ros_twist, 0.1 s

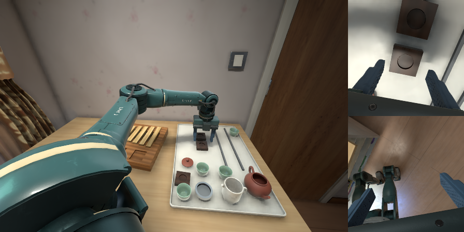R 336 -344 1115, 0 0 -100, 0 -100 0, 110. L 533 368 859, 0 0 -100, 71 -71 0, 70. Base. Head 50 29. Camera 88 69 1269, 57 67 -48, 76 -65 0

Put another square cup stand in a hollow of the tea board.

right_twist: {linear: {x: 0.000, y: 0.000, z: 0.000}, angular: {x: 0.00, y: 0.00, z: 0.00}}
right_gripper: {position: 0.110}
left_twist: {linear: {x: -0.007, y: 0.005, z: -0.083}, angular: {x: 0.00, y: 0.00, z: 0.00}}
left_gripper: {position: 0.070}
cmd_vel: {linear: {x: 0.000, y: 0.000}, angular: {z: 0.00}}
head: {pan: 0.00, tilt: 0.00}
